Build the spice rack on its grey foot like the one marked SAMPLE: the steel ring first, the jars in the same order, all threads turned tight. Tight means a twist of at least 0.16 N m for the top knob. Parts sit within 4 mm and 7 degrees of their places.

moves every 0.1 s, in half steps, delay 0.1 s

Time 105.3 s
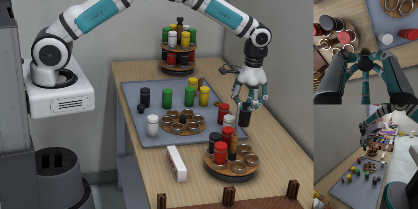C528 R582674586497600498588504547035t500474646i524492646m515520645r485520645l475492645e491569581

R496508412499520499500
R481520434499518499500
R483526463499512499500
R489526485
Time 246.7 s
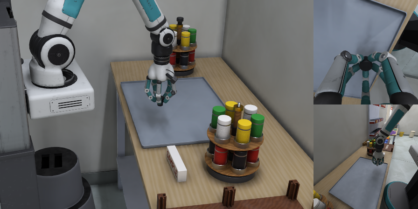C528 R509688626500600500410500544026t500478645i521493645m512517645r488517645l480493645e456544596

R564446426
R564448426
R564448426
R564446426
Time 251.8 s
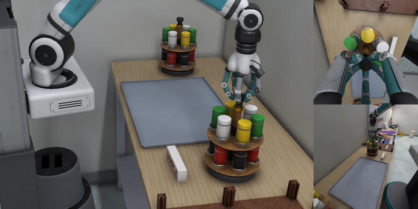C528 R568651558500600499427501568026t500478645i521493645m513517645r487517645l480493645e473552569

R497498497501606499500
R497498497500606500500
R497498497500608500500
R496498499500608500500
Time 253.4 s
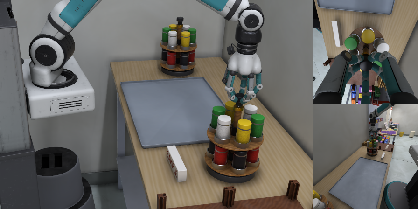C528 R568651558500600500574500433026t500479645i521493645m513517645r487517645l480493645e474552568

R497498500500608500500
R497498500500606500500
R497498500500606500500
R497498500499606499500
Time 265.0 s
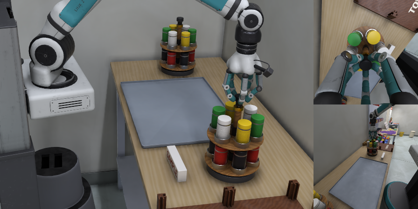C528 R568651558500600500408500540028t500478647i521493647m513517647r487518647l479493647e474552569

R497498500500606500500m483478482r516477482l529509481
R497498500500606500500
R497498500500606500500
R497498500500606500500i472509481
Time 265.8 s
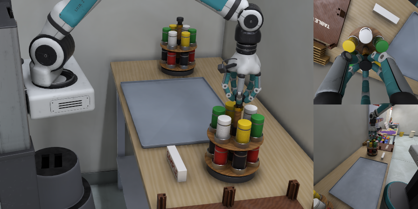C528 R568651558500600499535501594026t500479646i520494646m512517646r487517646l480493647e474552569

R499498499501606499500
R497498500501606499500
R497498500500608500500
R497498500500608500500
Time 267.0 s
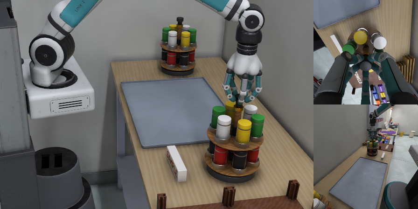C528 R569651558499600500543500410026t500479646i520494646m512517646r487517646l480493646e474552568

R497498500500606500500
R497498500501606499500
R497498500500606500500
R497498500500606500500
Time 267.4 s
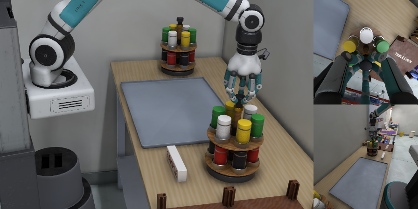C528 R569651558500600500467500406026t500479646i520494646m512517646r487517646l480493646e474552568

R497498500500608500500
R497498500500608500500
R497498500500606500500t500519489i473508483m484478484r515477483l528508482
R497498500500580500500t500509495i486504493m492489493r508488493l514504493
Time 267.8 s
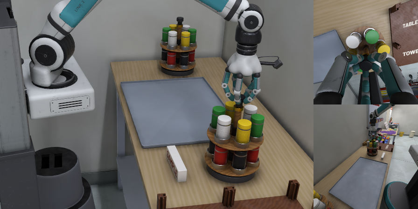C528 R569651558500600501410500456026t500479646i520494646m512517646r487517646l480493646e474552568

R497498500500540500500t500499500i499500500m500499500r501500500l501500500
R497498500500486500500i501500500m500501500r500501500l499500500
R497498500500434500500m500501500r500501500
R497498500500402500500t500500499i500500499r500501499l500500499
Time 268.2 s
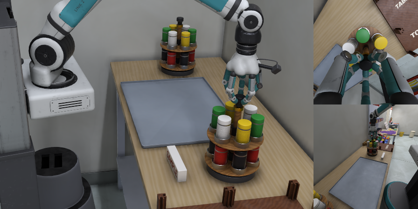C528 R568651558500600501401500485030t500477647i522493647m513518647r486518647l478492647e474552568

R497498500500394500500t500499499i501499499m501501499r499501499l499500499
R497498500500394500500t500495499i504498499m503503499r497504499l495499499
R499498499500392500500t500494500i505497499m504504499r497504500l494499499
R499498499500392500500t500496500i504498500m503503500l496499500
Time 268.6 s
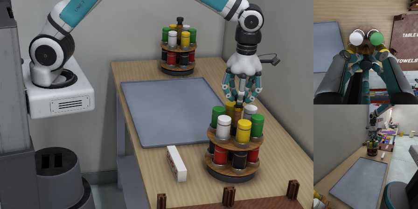C528 R568651558499600500437500423033t500475646i524493646m514520646r485520646l477492646e474552568

R499498499500392500500t500499501i502499501m502502501
R497500500501394499500
R497500500501394499500m500500501
R497498500500394500500
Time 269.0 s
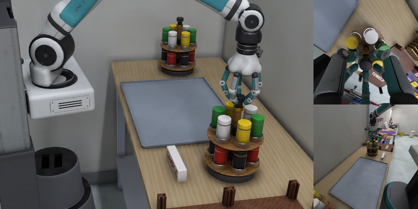C528 R568651558500600500510500401041t500471646i528491647m517523646r483523646l473491646e474552568

R500496500500392500500
R500498500500392500500
R499498499500394500500
R497498500500394500500
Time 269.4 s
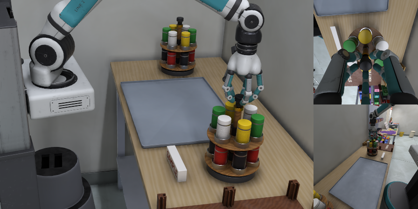C528 R569651558500600500578500437041t500471647i528491647m517523647r483523646l473491646e474552568

R497498500500394500500
R497498500500392500500
R497498500500392500500
R499498499500394500500
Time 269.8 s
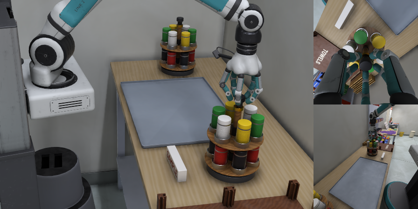C528 R568651558500600500599500510041t500471647i528491647m517523647r483523646l473491646e474552569

R499498499500394500500
R499498499500394500500
R497498500500392500500
R497498500500392500500
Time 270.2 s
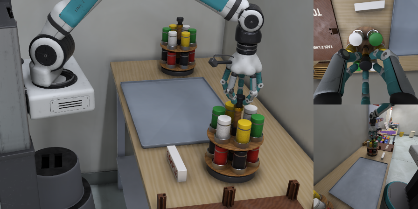C528 R569651558500600500564500577041t500471647i528491647m517523647r483523646l473491646e474552568

R497498500500394500500
R499498499501394499500
R499498499501392499500
R497498500500392500500
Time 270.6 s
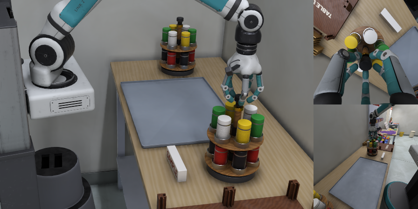C528 R569651558500600500490500600041t500471647i528491647m517523647r483523646l473491646e474552568

R497498500500394500500i499500500l499500501
R497498500500394500500t500504500i496501500m497497500r502498501l503501501
R499498499500394500500t500505500i495502500m497496500r503497500l504502500
R497498500500420500500t500505500i495502500m497496500r503496500l506502500
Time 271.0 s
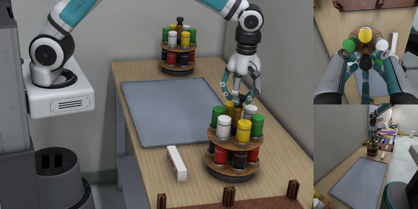C528 R568651558500600500417500556038t500473647i526491647m516522647r484522647l473491647e474552568

R497498500501462499500t500505500i494502500m497495500r503496500l506502500
Rt500505500i494502500m497495500r503496500l505502500
Rt500500499i499500500m499499500r503496500l506502500
Rt500505497i492502496m496494496r504495497l508502496
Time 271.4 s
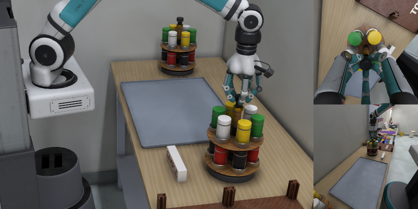C528 R568651558500600501405500532030t500477647i522493648m513519648r486519647l478493648e474552568

R497500500500528500500t500514493i481506489m489484489r510486490l519506489
R499500499499570501500t500520489i472509482m484477483r515479484l526508482
R499498499499598501500t500516492i477508486m486482487r511483488l521506487
R499498499500606500500t500516492i477508486m485481487r512482488l522506487
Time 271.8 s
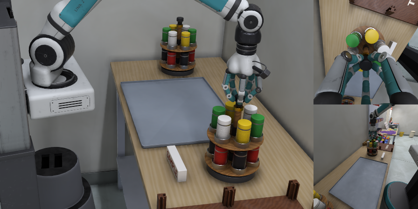C528 R569651558500600500421500561027t500478646i521493647m513517646r488517646l480494647e474552568

R497498497500606500500t500518491i474509484m484479485r513480486l525506485
R497498497500606500500t500520489i472510481m482477482r514477483l527507482
R497498500500606500500t500521488i471510480m482476481r515476482l529507481
R497498500501608501500
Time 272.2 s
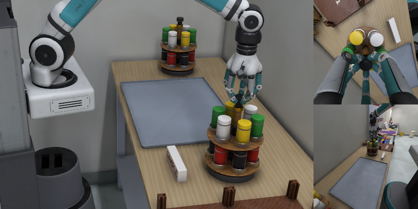C528 R569652558500600500477500597026t500479646i521493647m513517647r488517646l480494647e474552568

R497498500501608501500
R497498500501608501500
R497498500500606500500
R497498500499606501500
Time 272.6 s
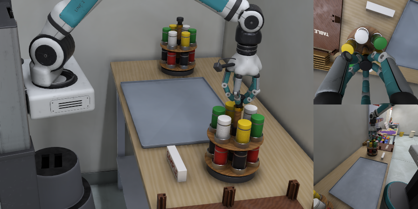C528 R569652558500600501552499585026t500479646i520493647m513517646r488517646l480494647e474552568

R497498500500606500500
R497498500501608501500
R497498500501608501500
R497498500500608500500
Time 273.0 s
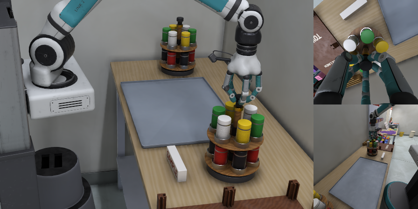C528 R569652558500600501597500524026t500479646i520493647m513517646r488517646l480494646e474552568

R497498500500606500500
R497498500500606500500
R497498500500608500500
R497498500500608500500
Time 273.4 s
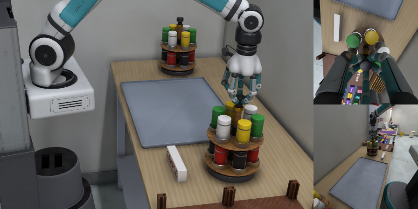C528 R568652558500600501586500448026t500479646i521493647m513517646r488517646l480494646e474552568

R497498500500606500500
R497498500500606500500
R497498500500608500500
R497498500501608499500t500520488i471511480m482476481l529506481
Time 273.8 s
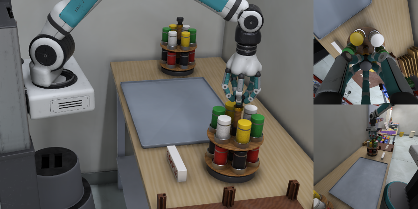C528 R568652558500600500524500403026t500479646i521493647m513517646r488517646l480494646e474552568

R497498500500606500500
R499498499500606500500
R499498499500608500500
R497498500500608500500
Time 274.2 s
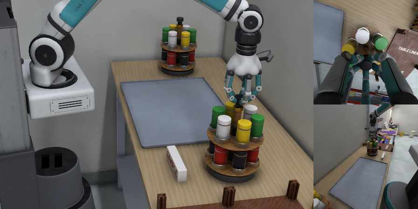C528 R568652558500600500449500414026t500479646i521493647m512517646r488517646l480494647e474552568

R499498499500606500500
R499498499500606500500t500519489i472510481m483477482r514477483l528506482
R499498499499582499500t500510496i486505493m491488493r507488494l514503493
R499498499499542499500t500499500i500500501m500499500r501500500l501500500
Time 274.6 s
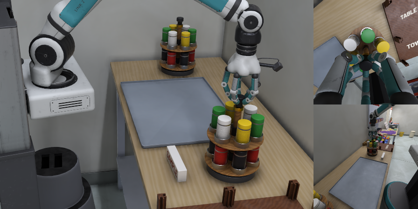C528 R568652558500600500403500475026t500479646i520494647m512517646r488517646l480494647e474552568

R499498499500486500500i501500500m501500500r500501500l499500500
R499500499500432500500m500500499
R499500499500418500500t500500499i500500499m500500499r500500499l500500499
R497498500500438500500t500499499i501499499m501501499r500501499l499500499
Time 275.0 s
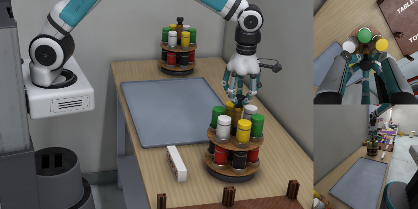C528 R568652558500600500404500471030t500477647i522493647m513519647r486519647l478493647e474552568

R497500500500458500500t500495499i505498499m504504499r498504499l495498499
R499498499500464500500t500494500i506497499m504505500r497505500l494498499
R499498499500464500500t500496501i504498500m503503501r497504501l496498500
R497498500500466500500t500499501m501501501r498502501
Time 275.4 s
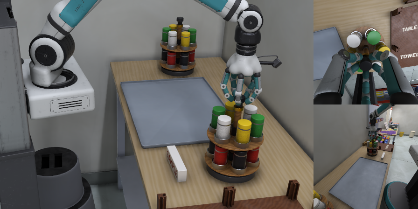C528 R568652558500600500422500438038t500473646i526492646m516522646r485522646l474492646e474552568

R497498500500450500500
R497498500500420500500
R499498499500398500500
R499498499500392500500
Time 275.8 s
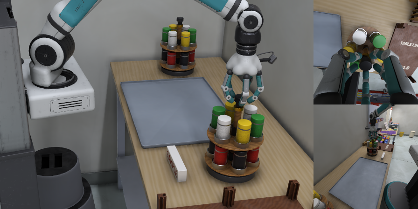C528 R568652558500600500453500412041t500471647i528491647m517523647r483523647l472491646e474552568

R499498499500392500500
R497498500500392500500
R497498500500390500500
R497498500500390500500
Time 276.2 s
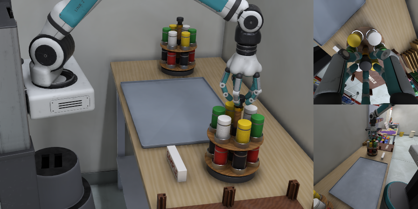C528 R568652558500600500529500404041t500472647i528491647m517523647r483523647l472491646e474552568

R499498499501390501500
R499498499501392501500
R499498499500392500500
R497498500500390500500
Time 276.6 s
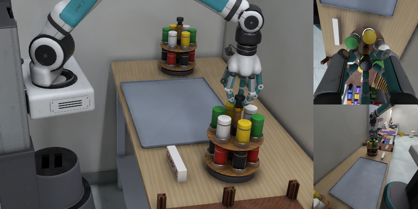C528 R568652558500600501589501455041t500472647i528491647m517523647r483523647l472491646e474552568

R497498500500390500500
R497498500500390500500
R497498500500392500500
R497498500500392500500
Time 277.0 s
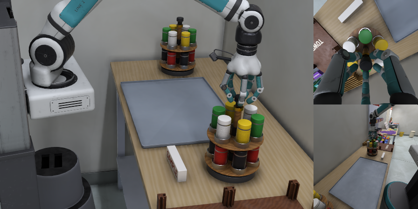C528 R568652558499600500594501533041t500472647i528491647m517523647r483523647l472491646e474552568

R499498499500390500500
R499500499500390500500
R497500500500390500500
R497498500500392500500
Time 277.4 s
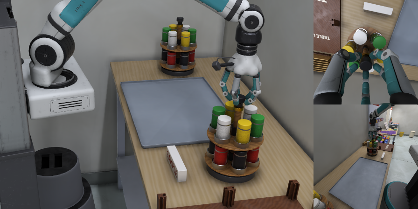C528 R568652558499600500542501591041t500472647i528491647m517523647r483523647l472491646e474552568

R499496501501392499500t500504500i497501500m497497500r502497500l503501500
R499498499501390499500t500505500i495502500m497495500r503496500l504502500
R499498499500414500500t500505500m497495500r503496500l504502500
R499498499500458500500t500505500i495502500m497495500r503496500l504502500
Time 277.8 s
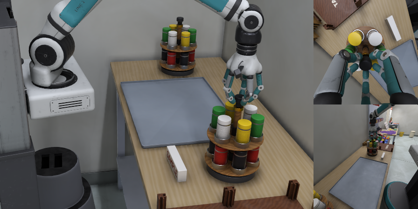C528 R568652558500600500464500593036t500474647i526491647m515521647r484522647l474491646e474552568

Rt500505500i495502500m496495499r503496500l504501500
Rt500500499i495502500m499499499r503495500l504501500
R497498500500500500500t500500499i499500500r500500499l502501500
Rt500510495i489504494m492488493r507490493l511503494
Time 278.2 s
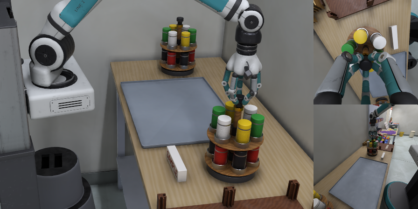C528 R568652558500600500448500585031t500477647i522493648m514519648r486519648l478493647e474552568

Rt500518492i479507487m486480487r513482487l520507488
R497500500500522500500t500517492i479507487m486480487r514482488l520507488
R497498500500562500500
R497498500500592500500m486482488l520506489
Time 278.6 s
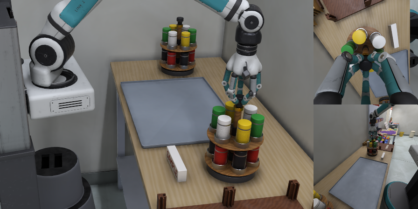C528 R568652558499600500458500591027t500479646i520493646m513517646r487518646l479494646e474552568

R499498499500602500500t500517491i479507487m485481487r513481487l521506488
R499498499499602499500t500519490i477508485m484479485r515479485l524507486
R499498499499602499500t500521489i474509483m482476482r516476483l526507484
R499498499500604500500t500521487i473510481m481475480r517475481l527508482
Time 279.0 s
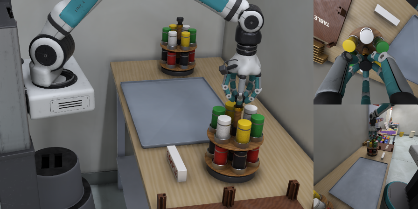C528 R568652558500600499529501596027t500479646i520493646m513517647r487518646l479494646e474552568

R499498499500604500500t500521488m481475481
R499498499500602500500
R499498499500602500500
R499498499500602500500
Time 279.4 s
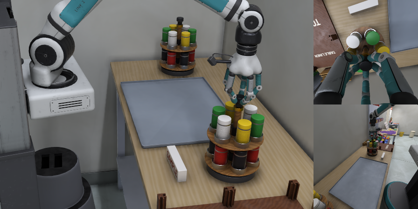C528 R568652558499600500587501550027t500479646i520493646m513517647r487518646l479494646e474552568

R499498499500602500500
R499498499500604500500
R499498499500604500500
R499498499500588500500
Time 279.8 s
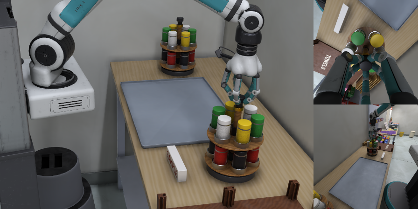C528 R568652558499600500597501477027t500479646i520493646m513517647r487518646l479494646e474552568

R499498499500560500500
R499498499500542500500
R497498497500534500500
R497498497500534500500
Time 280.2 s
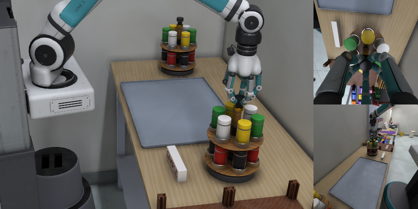C528 R569652558500600501578501438027t500479646i520493646m513517647r487518646l479494646e474552568

R499498499500534500500
R499498499500528500500
R499498499500520500500m480477481l527507482
R499498499500514500500
